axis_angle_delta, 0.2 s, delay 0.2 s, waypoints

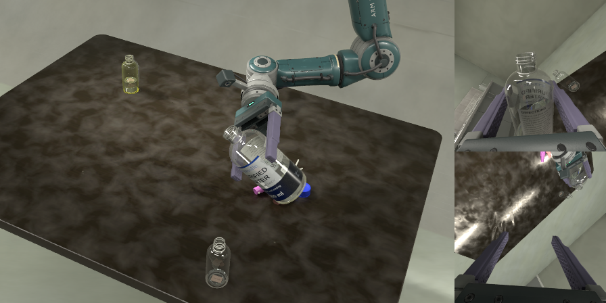R 383 105 388, 15 42 -90, -3 91 42, 80. L 262 420 177, 42 89 -17, 55 -40 -73, 67. Camera 570 1047 749, -30 -73 -62, -94 34 6

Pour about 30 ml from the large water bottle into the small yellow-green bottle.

right position: 0.0 0.0 0.1; rotation: -1.00 -0.07 0.06 0.7
left position: -0.1 8.5 -3.0; rotation: 0.05 0.20 0.98 18.0; gripper: 6.5
